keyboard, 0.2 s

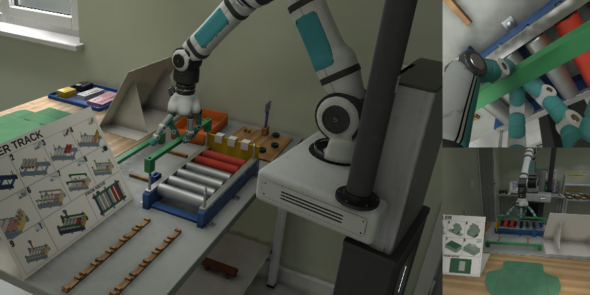R -79 600 1347, -2 100 1, 90 2 -43, 14, tips 0 -16 145, 111 -36 130, 8 13 145, -8 13 145, -112 -36 129. Base. Camera 756, 3 42 91, 100 -7 0

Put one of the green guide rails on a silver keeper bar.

> f4 x14
